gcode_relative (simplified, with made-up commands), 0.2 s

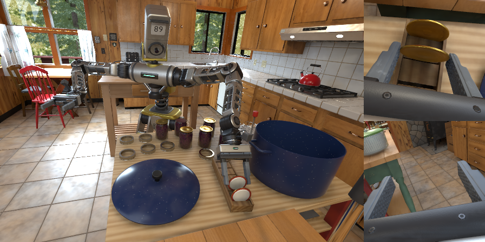R 535 -258 179, 96 29 -4, 29 -96 0, 88. L 561 580 65, 64 29 -71, 42 -91 0, 64. Base. Camera 1068 542 482, -87 -29 -41, -34 94 5

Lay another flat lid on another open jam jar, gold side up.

T2 G91 G1 X-1.8 Y-1.6 Z39.0 A-0.4 B0.3 C0.2 S58.5
